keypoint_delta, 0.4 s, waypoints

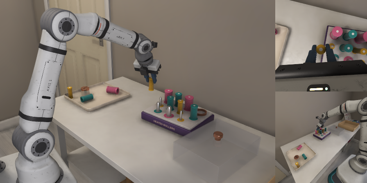R 58 499 1278, 22 88 43, 89 0 -46, 24. Camera 676, 0 40 92, 100 1 0

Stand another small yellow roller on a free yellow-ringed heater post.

R542518486509501495498501499
